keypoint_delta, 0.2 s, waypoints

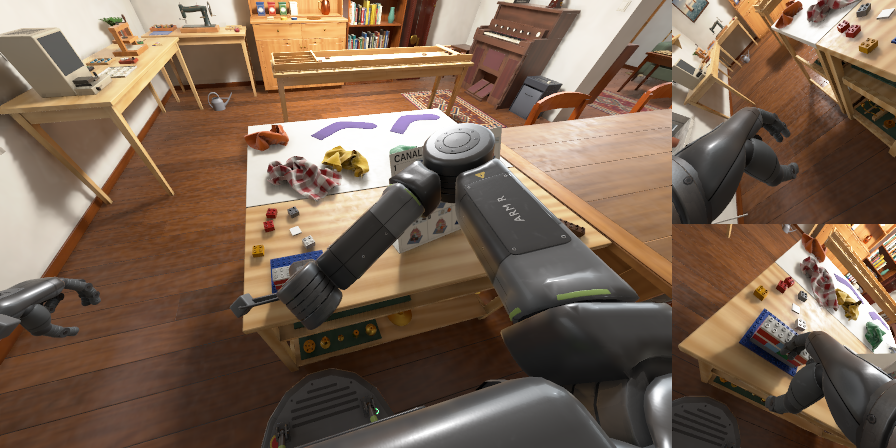R -68 506 221, 1 100 -6, -23 6 97, 70, tips 15 4 124, 24 89 126, 6 89 124, -10 41 66, -22 39 60. L -496 455 156, 0 100 0, 14 0 -99, 42, tips 15 -18 124, 24 -75 125, 7 -75 126, -10 -41 66, -21 -39 60. Base. Head -13 46. Camera 586, 1 75 66, 100 -1 0

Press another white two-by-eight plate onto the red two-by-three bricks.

R501499497502501498499501507t500499500i500500500m500501500r499500500l500500500 L500500500500501500500501500t500500500i500499500m500500500r500500500l500500500 B500500500
